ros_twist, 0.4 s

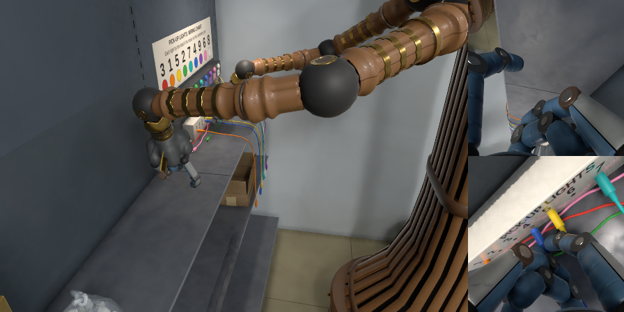R 880 -205 1026, 56 1 -83, -82 -11 -56, 0, tips 0 27 137, 7 3 176, 0 -24 93, -13 3 179. L 795 375 1104, 0 -39 -92, 52 78 -34, 0, tips 0 -29 136, 54 0 178, 0 21 87, -55 0 179. Base. Camera 399 1190 1641, 24 -84 -48, -97 -24 -5

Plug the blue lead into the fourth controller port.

right_twist: {linear: {x: 0.000, y: 0.000, z: 0.000}, angular: {x: 0.00, y: 0.00, z: 0.00}}
right_gripper: {position: 0.000}
right_thumb: {thumb_x: 0.000, thumb_y: 0.000, thumb_z: 0.000}
right_index: {index_x: 0.000, index_y: 0.000, index_z: 0.000}
right_middle: {middle_x: 0.000, middle_y: 0.000, middle_z: 0.000}
right_ring: {ring_x: 0.000, ring_y: 0.000, ring_z: 0.000}
left_twist: {linear: {x: 0.000, y: 0.000, z: 0.000}, angular: {x: 0.00, y: 0.00, z: 0.00}}
left_gripper: {position: 0.000}
left_thumb: {thumb_x: 0.000, thumb_y: 0.000, thumb_z: 0.000}
left_index: {index_x: 0.000, index_y: 0.000, index_z: 0.000}
left_middle: {middle_x: 0.000, middle_y: 0.000, middle_z: 0.000}
left_ring: {ring_x: 0.000, ring_y: 0.000, ring_z: 0.000}
cmd_vel: {linear: {x: 0.000, y: 0.000}, angular: {z: 0.000}}
